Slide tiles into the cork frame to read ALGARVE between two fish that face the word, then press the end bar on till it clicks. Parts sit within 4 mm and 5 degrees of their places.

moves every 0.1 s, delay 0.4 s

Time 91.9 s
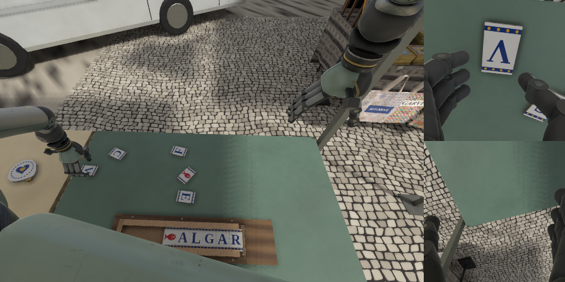C553 R570585334501600500403501524126t500425645i523574647m500574647r477574647e606497269 L355683355500600499506501600056t500537645i523464646m500464647r477464647e374561299 E514553

hold
L501498499
hold
L502498499
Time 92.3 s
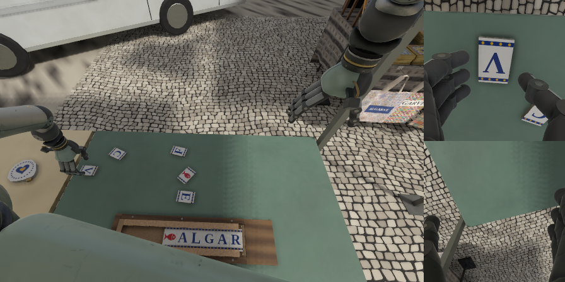C553 R570585334501600500403501524126t500425645i523574647m500574647r477574647e606497269 L352683356500600499510501600056t500537645i523464646m500464647r477464647e376563301 E514553

L503498498
L503498498
hold
hold
L501506498t500499500m500501500r500501500
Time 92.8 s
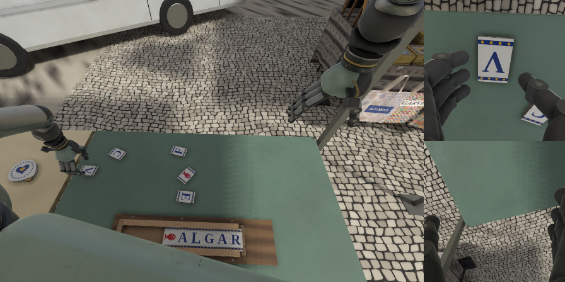C553 R570585334501600500403501524126t500425645i523574647m500574647r477574647e606497269 L352683356500600499509501600056t500537645i523464646m500464647r477464647e376562301 E514553

L500513498t500496500i500504500m500504500r500504500
L500515498t500495500i500505500m500505500r500505500
L501514499t500495500m500505500r500505500
L501511498t500495500i500505500m500505500r500505500
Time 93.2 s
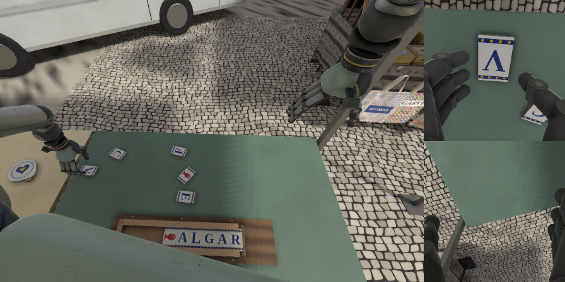C553 R570585334501600500403501524126t500425645i523574647m500574647r477574647e606497270 L352683356500600499509501600056t500537645i523464646m500464647r477464647e376562301 E514553

L500508498t500495500i500504500m500505500r500505500
L501505499i500504500r500504500
L501503499t500494499m500503499r500503499
L501500499500499500500t500499500i500500501m500501500r500501500
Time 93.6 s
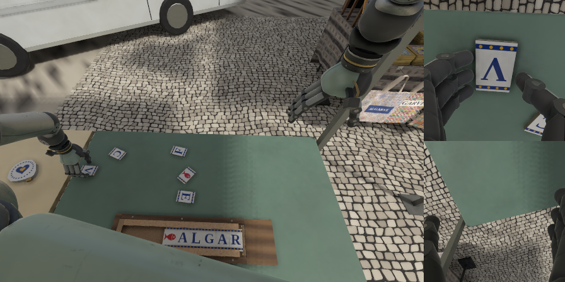C553 R570585334501600500403501524126t500425645i523574647m500574647r477574647e606497269 L353690356500600499510501600047t500533645i523468646m500469647r477469647e379567303 E514553

Lt500498500i500501500m500501500r500501500
Lt500495499i500502500m500503500r500503500
Lt500492498i500504499m500505499r500504499
Lt500491498i500505499m500506499r500505499
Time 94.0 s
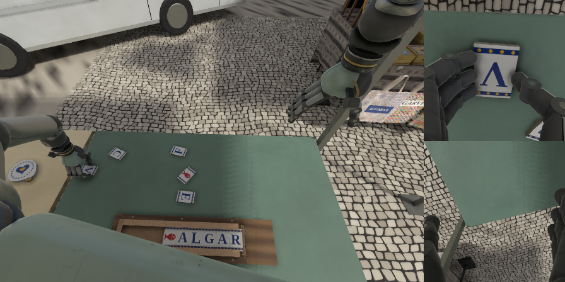C553 R570585334501600500403501524126t500425645i523574647m500574647r477574647e606497269 L352693356500600499509501600038t500528645i523472646m500473646r477473646e381570304 E514553

Lt500485495i500508498m500509498r500509498
Lt500479492i500511497m500513497r500512497
Lr500513497
Lt500478491i500511497m500513496
